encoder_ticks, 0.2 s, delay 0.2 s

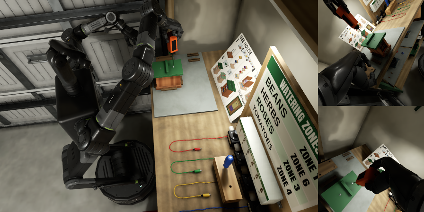R joints 127 -16 -94 45 -88 83 -123, 526 168 347, -1 1 -100, 100 8 -1, 36, tips 13 20 124, 23 70 125, 6 71 125, -10 43 56, -22 42 51. L joints 119 98 -98 113 117 -71 -33, 354 390 186, 8 -9 -99, -66 75 -12, 10, tips 18 -29 106, 18 -64 108, 6 -43 74, -10 -40 66, -21 -39 59. Torso joints 286. Base. Camera 222 -675 1015, 12 57 -81, 94 -33 -9
3494,1867,982,2554,1051,2997,649,36,13,20,124,23,70,125,6,71,125,-10,43,56,-22,42,51,3404,3168,937,3335,3384,1237,1671,10,18,-29,106,18,-64,108,6,-43,74,-10,-40,66,-21,-39,59,286,0,0,2048

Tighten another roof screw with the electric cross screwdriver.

3490,1863,981,2553,1050,2996,650,21,18,53,113,22,54,121,6,55,119,-11,42,56,-21,41,51,3404,3168,937,3335,3384,1237,1671,10,18,-29,106,18,-64,108,6,-43,73,-10,-40,66,-21,-39,59,286,0,0,2048
